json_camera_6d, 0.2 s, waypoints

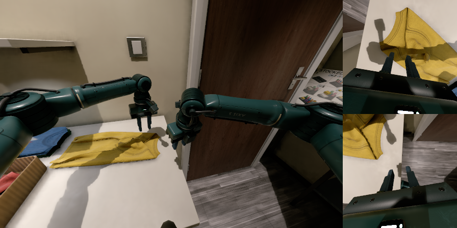R 31 118 446, -12 71 70, 88 -25 40, 33. L -125 63 538, -5 87 49, -88 19 -43, 32. Base. Head -1 31. Camera 427, 0 -85 -52
{"right": {"position": [0.031, 0.118, 0.446], "rotation": [-0.460, -0.659, 0.594, 0.880, -0.250, 0.404], "gripper": 0.033}, "left": {"position": [-0.125, 0.063, 0.538], "rotation": [0.464, 0.459, -0.758, -0.884, 0.192, -0.426], "gripper": 0.032}, "base": [0.000, 0.000, 0.000], "head": [-0.020, 0.548]}

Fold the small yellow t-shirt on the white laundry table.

{"right": {"position": [0.001, 0.125, 0.451], "rotation": [-0.370, -0.723, 0.584, 0.918, -0.185, 0.352], "gripper": 0.033}, "left": {"position": [-0.116, 0.063, 0.553], "rotation": [0.369, 0.501, -0.783, -0.927, 0.135, -0.350], "gripper": 0.032}, "base": [0.000, 0.000, 0.000], "head": [-0.020, 0.548]}
